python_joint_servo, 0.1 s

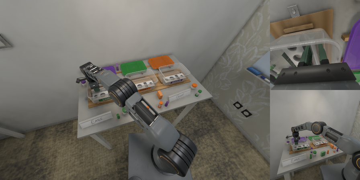R joints -44 62 46 0 72 119, 506 437 44, 0 0 -100, 97 26 0, 23. Torso joints 479. Base. Head -2 52. Camera 15 164 642, 61 -2 -79, -3 -100 0
arm.servo_j([-0.775, 1.083, 0.798, 0.000, 1.262, 2.081])
arm.gripper.move(0.023)
torso.move(0.479)
base.move(0.000, 0.000, 0.000)
head.move(-0.035, 0.910)

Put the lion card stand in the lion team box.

arm.gripper.move(0.016)
head.move(-0.037, 0.910)
